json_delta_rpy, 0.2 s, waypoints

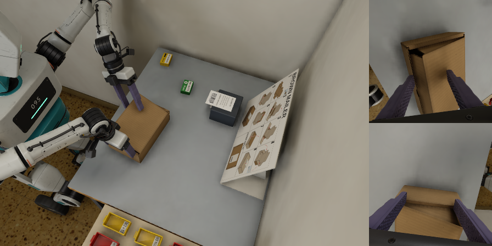R 467 -17 84, 3 18 -98, -99 17 0, 101. L 445 160 108, 38 -24 -89, 89 -15 42, 69. Base. Camera 819 -383 1010, -15 50 -85, 95 32 3

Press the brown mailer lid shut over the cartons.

{"right": {"position": {"x": -0.8, "y": -0.6, "z": -6.9}, "rotation": {"roll": -0.7, "pitch": 0.1, "yaw": 0.6}, "grip": 0.80}, "left": {"position": {"x": 1.5, "y": 0.4, "z": -0.5}, "rotation": {"roll": 0.1, "pitch": 0.2, "yaw": 0.0}, "grip": 0.55}, "base": {"forward": -0.1, "left": 0.0, "turn_left": 0.0}}
